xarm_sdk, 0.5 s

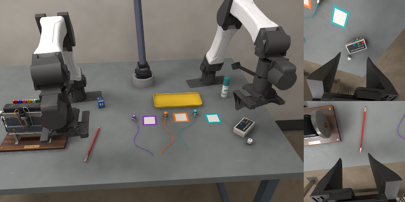R 398 -295 114, -6 3 -100, 6 100 2, 75. L 397 295 110, 4 -3 -100, -3 100 -3, 75. Camera 1022 -174 656, -79 16 -59, 21 98 -1
right.set_servo_cartesian([398.2, -295.4, 114.3, 178.7, -3.4, 176.4])
right.set_gripper_position(850)
left.set_servo_cartesian([397.0, 295.1, 109.7, -178.3, 2.5, -178.0])
left.set_gripper_position(850)

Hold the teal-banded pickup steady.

left.set_servo_cartesian([380.6, 277.5, 110.0, -177.7, 6.2, -181.4])
left.set_gripper_position(380)
